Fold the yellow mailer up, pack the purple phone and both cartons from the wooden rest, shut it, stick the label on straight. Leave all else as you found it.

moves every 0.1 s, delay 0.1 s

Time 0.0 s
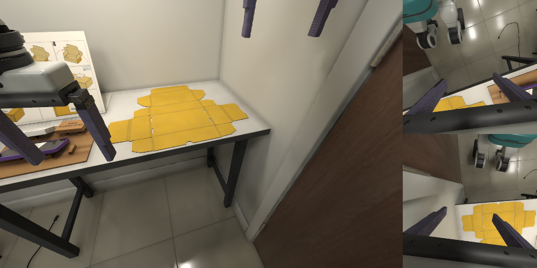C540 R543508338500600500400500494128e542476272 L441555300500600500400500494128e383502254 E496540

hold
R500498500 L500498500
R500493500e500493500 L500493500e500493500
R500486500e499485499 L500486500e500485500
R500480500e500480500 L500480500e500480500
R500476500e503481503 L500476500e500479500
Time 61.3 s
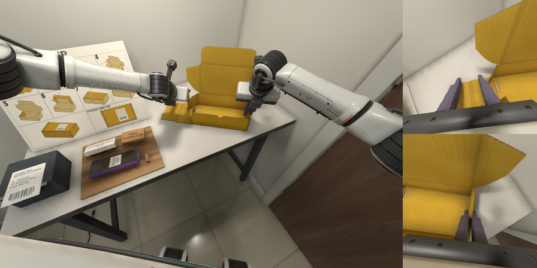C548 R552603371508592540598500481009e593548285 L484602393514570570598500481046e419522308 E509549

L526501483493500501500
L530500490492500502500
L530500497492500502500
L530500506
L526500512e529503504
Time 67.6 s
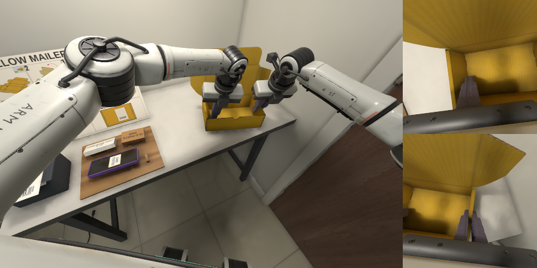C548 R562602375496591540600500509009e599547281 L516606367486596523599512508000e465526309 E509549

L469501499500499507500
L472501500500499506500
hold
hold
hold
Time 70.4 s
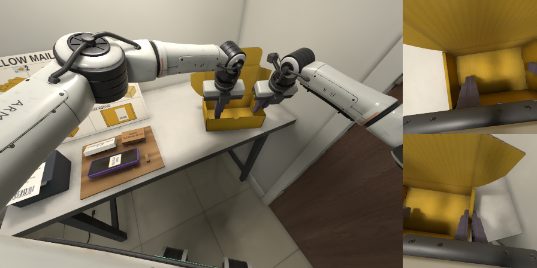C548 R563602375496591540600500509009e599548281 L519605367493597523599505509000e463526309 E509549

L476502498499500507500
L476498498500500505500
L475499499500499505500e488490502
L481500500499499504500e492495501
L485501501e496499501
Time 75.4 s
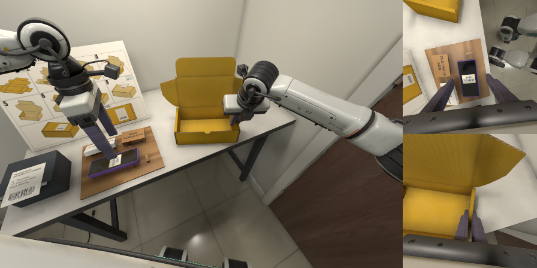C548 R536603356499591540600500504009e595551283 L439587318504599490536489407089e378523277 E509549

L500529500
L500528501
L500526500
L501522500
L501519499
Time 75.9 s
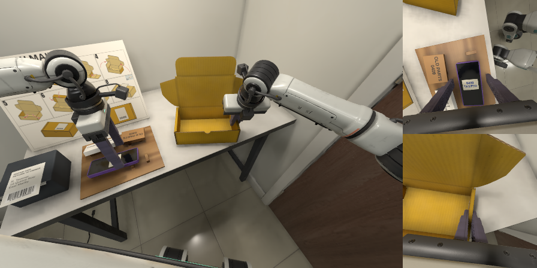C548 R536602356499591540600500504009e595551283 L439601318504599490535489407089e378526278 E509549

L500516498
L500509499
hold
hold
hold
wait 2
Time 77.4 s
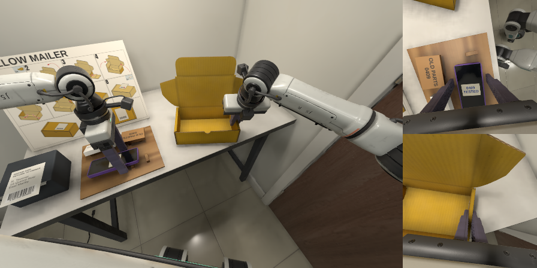C548 R536602356498591540600500504009e595551283 L439607318504599490535489407072e378527278 E509549

L500500500500500500490
L500500500500500500490
L500500500500500500490
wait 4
R500501500500500500538 L500490500
L500478500
L502465501
R500498499 L507458504500501501500
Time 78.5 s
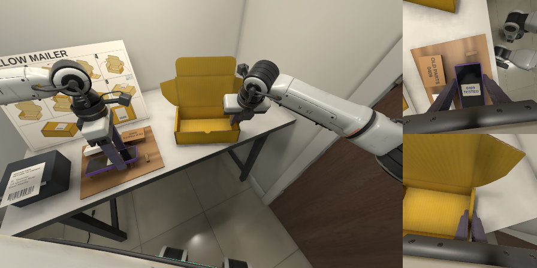C548 R536602356498591541600500504009e595551283 L439602318504599490535489407071e378526278 E509549

R501487494 L516461514502504501500
R502474489 L524469525503507501500e522481525
R503469487 L531482533505510501500
R507471485 L534493538507512502500
R517478485 L536499539507512502500
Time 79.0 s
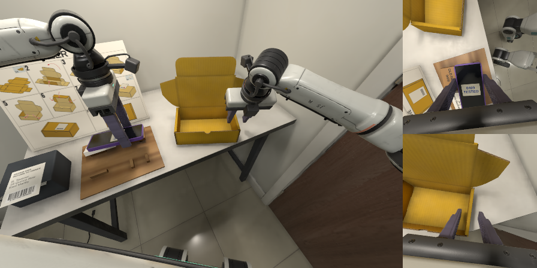C548 R537593352498591541600500504047e598547282 L449585328502600495526494404071e387519287 E509549

R527486485 L538499538507511501500
R534493486 L542500533506510501500
R536498487 L546501527505508500500
R536500488 L549501519503504500500e543494520
R534501488 L551501512
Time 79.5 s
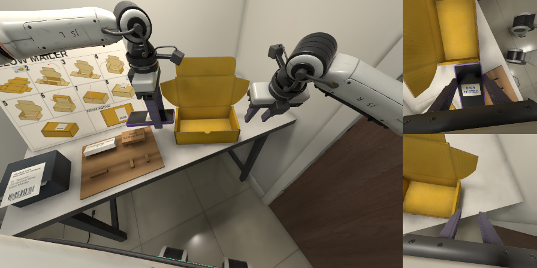C548 R551586344498591541600500504047e611545273 L472585346499600505506505400071e409517303 E509549

R521500493 L553501508
R506500498500499500500 L553502506
L553502506
L552503506
L544512506
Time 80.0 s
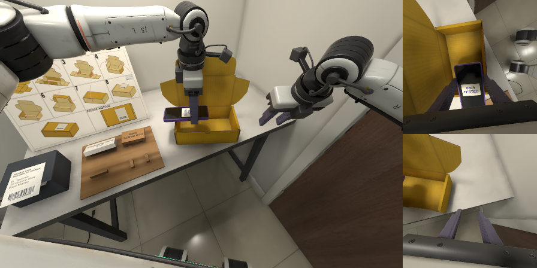C548 R561586340498591541600500505047e618545267 L501585350499600505506505400071e436516310 E509549

L532522505
L517530504
L505533504
L500533503
L499529502501501500500
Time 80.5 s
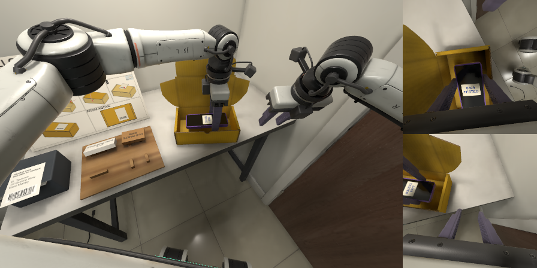C548 R561586341498591541600500505047e618545267 L516598353499600505506505400071e451524311 E509549

L500522501
L499516501500500500500
L499509500
hold
hold
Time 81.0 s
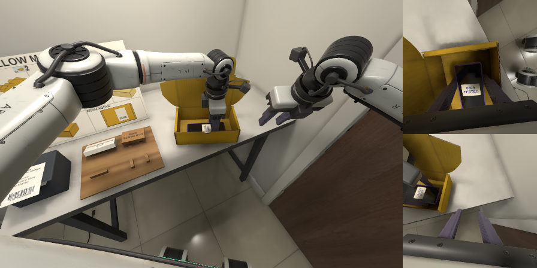C548 R561586341498591541600500505047e618545267 L515609353500600506505506400071e452530311 E509549

L500500500500500500510
L500500500500500500508
hold
hold
hold
hold
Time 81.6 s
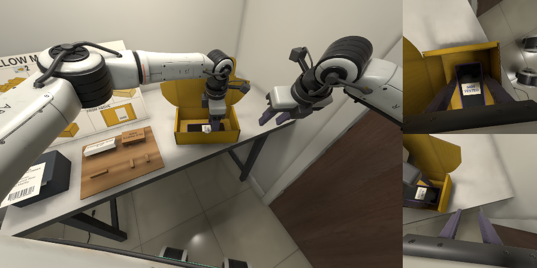C548 R561586341498591541600500505047e618545267 L515609353500600506505506400079e452530311 E509549

L500498500
L500490499
L500480499
L500467498
L498458497
L485461496
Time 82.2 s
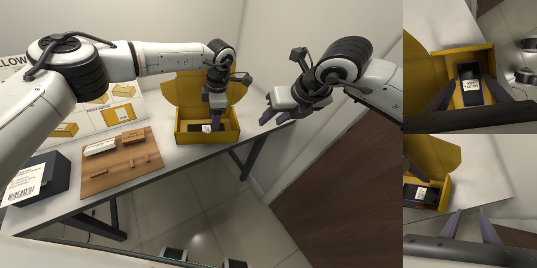C548 R561586341498591541600500505047e618545267 L515601353500600506505506400079e451525311 E509549

L470471495
L458483495
L452493494e454491495
L450498494
L450498494
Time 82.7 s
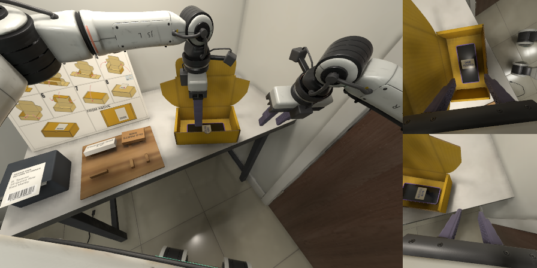C548 R561586341498591541600500505047e618545267 L498587350500600507505507400079e432517310 E509549

L450498494
L450498494499499501500
L450498494499496501500
L450498493498494500500
L450498492497491500500
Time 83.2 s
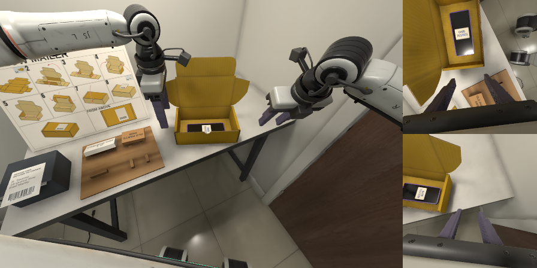C548 R561586341498591541600500505047e618545267 L468586347500600506509506401079e403517300 E509549

L451498492497488500500e469500478
L451498491496486500500
L454498491496486500500
L472499495498491500500
L491500498
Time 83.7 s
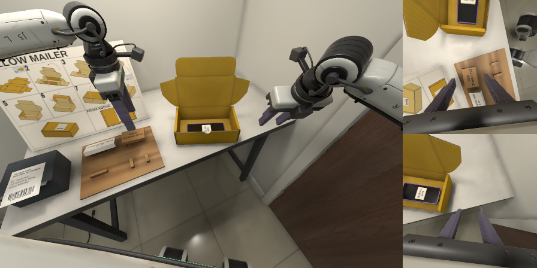C548 R561586341498591541600500505047e618545267 L443585343500600500529500404079e390518290 E509549

R501500500 L500500500
hold
L500502501500500500492
L500512500
L500523500
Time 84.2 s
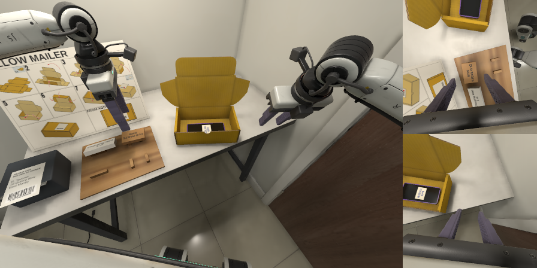C548 R561586341498591541600500505047e618545267 L441585343500600500532500405079e388520289 E509549

L500529500
L500529500
L500526499500500500500
L500522499
L501519500
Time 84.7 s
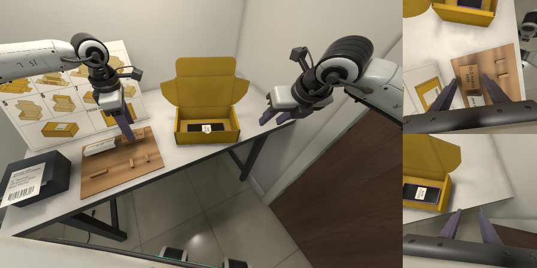C548 R561586341498591541600500505047e618545267 L441599343500600500532500405071e388524290 E509549

L500516500
L500509500
hold
hold
L500500500500500500460
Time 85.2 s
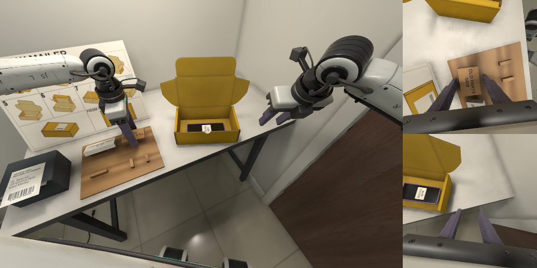C548 R561586341498591541600500505047e618545267 L441606342500600500532500405071e388526290 E509549

L500500500500500500460
L500500500500500500460
hold
L500500500500500500460
L500500500500500500490
L500500500500500500490
L500500500500500500490
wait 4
L500489500e500491499
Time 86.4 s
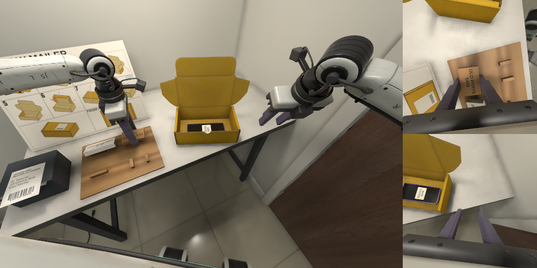C548 R561586341498591541600500505047e618545267 L441606342500600500532500405051e388526290 E509549

L500477500e500487498
L503465501e502487500
L508459503500501500500
L521462506501506501500
L535472508502511501500
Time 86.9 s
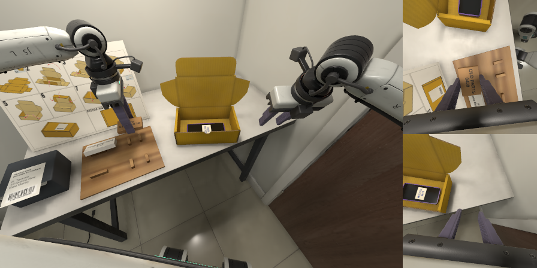C548 R561586341498591541600500505047e618545267 L444590343500600501530501405051e389521290 E509549

L545485510502514501500
L551496510503515500500
L553502509503513500500
L553502508502509500500
L553502506502505500500e541496518
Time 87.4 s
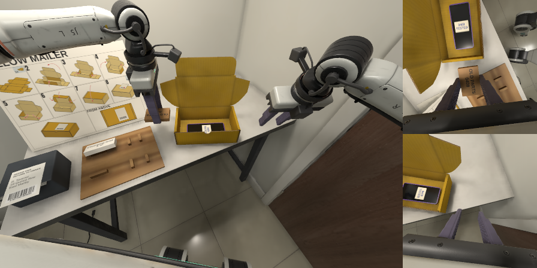C548 R561586341498591541600500505047e618545267 L470585348499600505506505400051e406517301 E509549

L554502505e543496515
L554501505e545499513
L553502505500500499500e548501511
L553502505
L553502505
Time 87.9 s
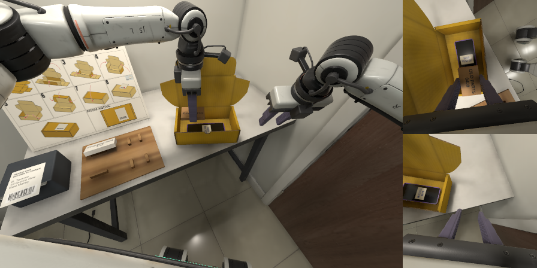C548 R561586341498591541600500505047e618545267 L500586351499600505503505400051e432516310 E509549

L551506504
L545512504
L528522503
L511531502
L502534502
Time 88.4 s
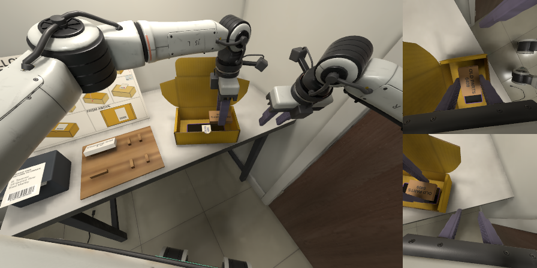C548 R561586341498591541600500505047e618545267 L522595352499600506503506400051e458523310 E509549

L500530502
L499523501
L499517501
L499509501
hold
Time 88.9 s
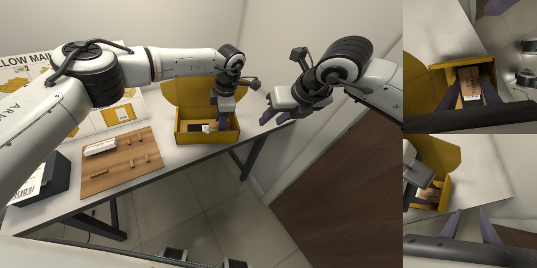C548 R561586341498591541600500505047e618545267 L522607353500600506503506400051e458529310 E509549

hold
L500500500500500500511
L500500500
hold
hold
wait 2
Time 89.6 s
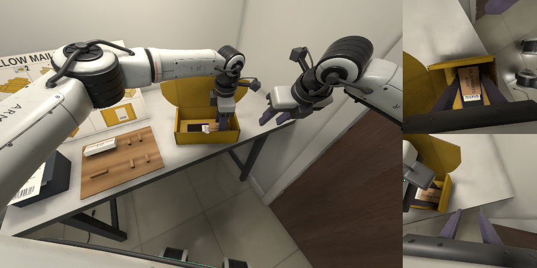C548 R561586341498591541600500505047e618545267 L522607353500600506503506400062e458529310 E509549

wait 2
L500498500
L500490499
L500480499
L499468499
L495460498
L479466497
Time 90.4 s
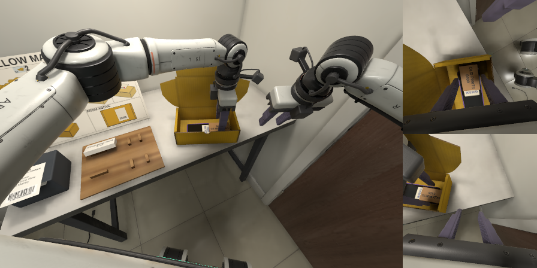C548 R561586341498591541600500505047e618545267 L522598352500600506503506400062e457524310 E509549

L463479496
L454490497
L452496496
L451498495
L450498495
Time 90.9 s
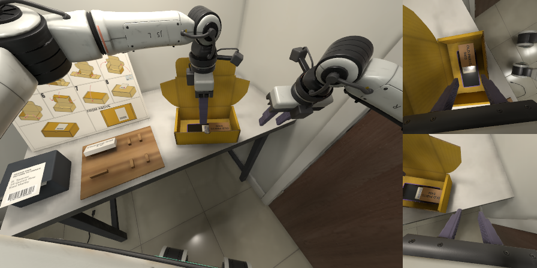C548 R561586341498591541600500505047e618545267 L503587351500600507503507400062e436517310 E509549

L450498496e457495489
L450498496
L451498494498499500500
L451499493497497500500
L451499491495495500500
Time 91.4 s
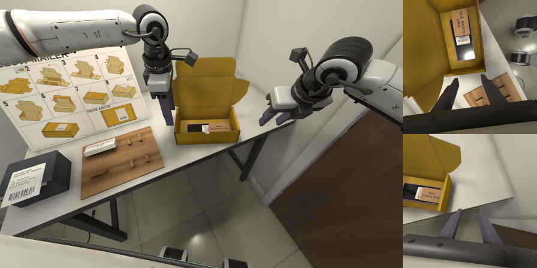C548 R561587341498591541600500505047e618545267 L475586348501600506504506400062e411517304 E509549

L451498489493493499500
L452498488492492498500
L453499486490490498500
L453500486490489499500
L452499486490490499500
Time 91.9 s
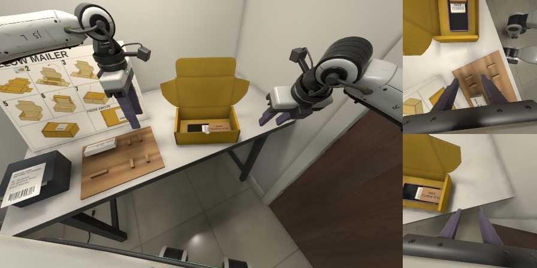C548 R561587341498591541600500505047e618545267 L448585343504600493518493402062e393520293 E509549

L452499486490490498500e481503481
L453499486490489498500e483501481
L453499486490489498500
L456499487491490498500
L473500491494494499500
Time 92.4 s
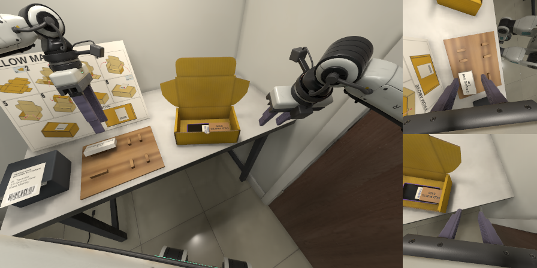C548 R561586341498591541600500505047e618545267 L422584335511596476536474411062e382522283 E509549

L491500497
hold
hold
L501508500500500501507
L501517500
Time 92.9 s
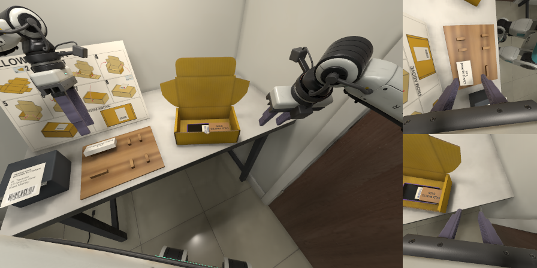C548 R561586341498591541600500505047e618545267 L415585333514595472541469414062e381523281 E509549

L501520499500499500500
L500520499
L500519499
L501520499500499500500
L501519498
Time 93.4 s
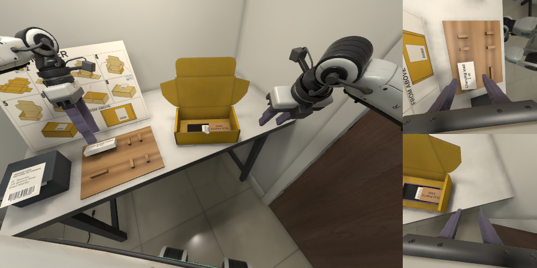C548 R561586341498591541600500505047e618545267 L415595332514595472541469415069e380526281 E509549

L501518497
L502517496
L502516496
L501510497
hold
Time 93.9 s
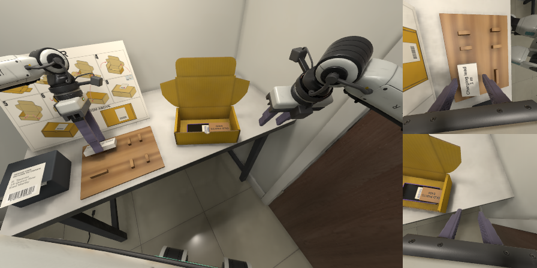C548 R561586341498591541600500505047e618545267 L416605331514595472542469415069e380529280 E509549

hold
L500499500500500500460
L500499500500500500460
L501500500500500500460
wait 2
L500500500500500500460
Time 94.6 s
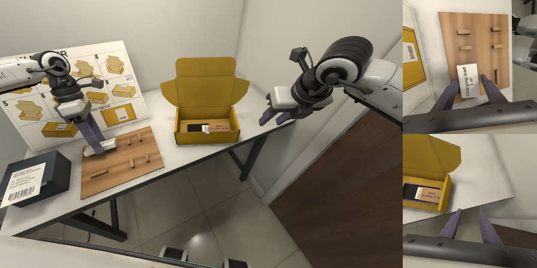C548 R561586341498591541600500505047e618545267 L416605330514595472542469415053e380529280 E509549

L500500500500500500490
L500500500500500500490
L500500500500500500490
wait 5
L500490500
L500479501
L502468501
L506462502500500500500e502487501
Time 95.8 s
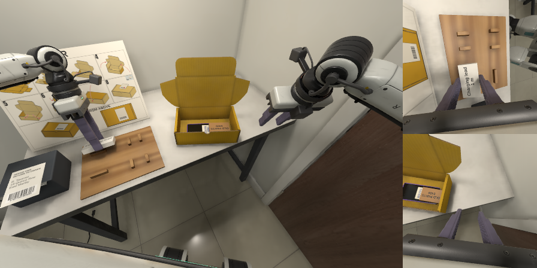C548 R561586341498591541600500505047e618545267 L416601331514595472542469415050e380528280 E509549

L516463506502503501500e506486506
L528468511505506502500e511486512
L538481514507509502500e514488515
L545493516509511502500
L547500517510512502500
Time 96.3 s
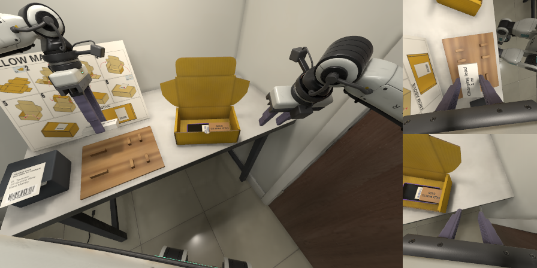C548 R561586341498591541600500505047e618545267 L428584335509597478536476410050e384521284 E509549

L548502517511512502500
L548502517511512502500
L548501516510512502500
L548502515509510502500e530491520
L548502514508509501500e531494519
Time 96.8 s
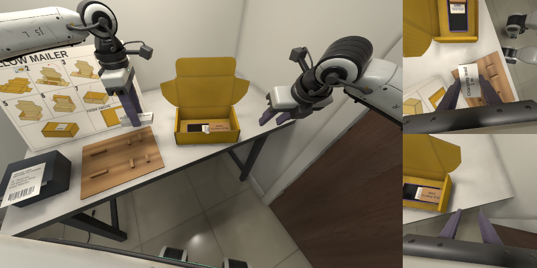C548 R561586341498591541600500505047e618545267 L454584344501600496514496401050e397518296 E509549

L549501513507507501500e535496519
L550502510504504500500e538497518
L550502508502502500500
L549503506
L546508506
